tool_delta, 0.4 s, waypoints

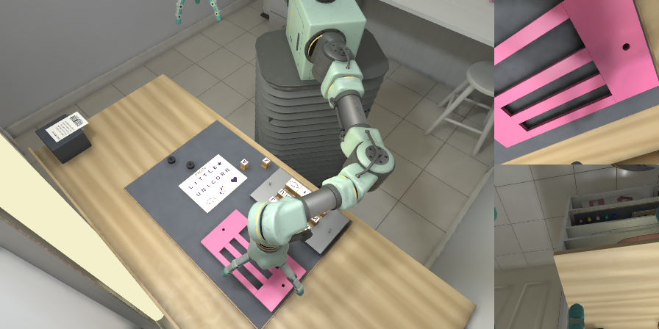R -181 646 1111, 0 100 0, 13 0 -99, 142, tips 0 -82 147, 71 41 147, -71 41 147. L 41 811 264, 0 100 0, 72 0 -69, 142, tips 0 103 131, 90 -51 133, -91 -53 132. Base. Camera 882, -1 82 57, 100 1 0

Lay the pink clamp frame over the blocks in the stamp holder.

R500500500500500500500 L499499536t500491507i490505507m511507508
